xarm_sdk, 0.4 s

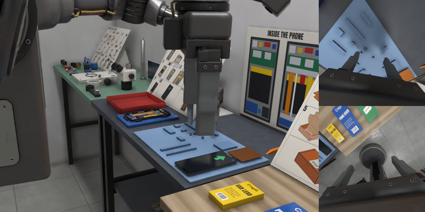R 318 -161 1062, 0 0 -100, -31 -95 0, 110. L 595 322 832, 0 0 -100, 69 -72 0, 70. Base. Camera 135 -508 1188, 34 89 -30, 94 -35 1
right.set_servo_cartesian([318.1, -160.8, 1061.5, 179.8, 0.1, -18.2])
right.set_gripper_position(850)
left.set_servo_cartesian([594.7, 321.9, 831.6, -179.9, -0.2, 43.7])
left.set_gripper_position(543)
base.move(0.0, 0.0, 0.0)

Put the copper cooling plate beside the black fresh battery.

right.set_servo_cartesian([318.4, -160.8, 1061.3, 179.8, 0.1, -18.2])
left.set_servo_cartesian([619.5, 242.1, 829.1, -179.8, 0.0, 25.7])
base.move(0.1, 0.0, 0.0)
